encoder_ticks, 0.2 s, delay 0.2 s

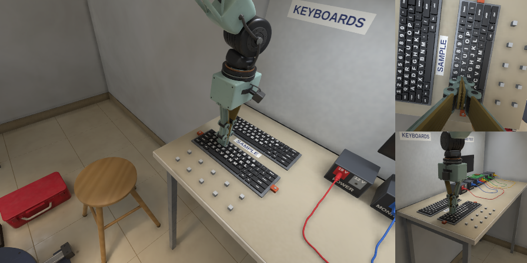R joints 21 63 68 0 49 68, 947 -351 33, 0 0 -100, -100 -1 0, 0. Torso joints 211. Base. Camera 506 -639 495, 56 52 -65, 73 -68 8
2287,2764,2824,2052,2603,2827,0,211,0,0,2048

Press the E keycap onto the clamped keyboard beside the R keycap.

2286,2765,2826,2047,2600,2832,0,210,0,0,2048
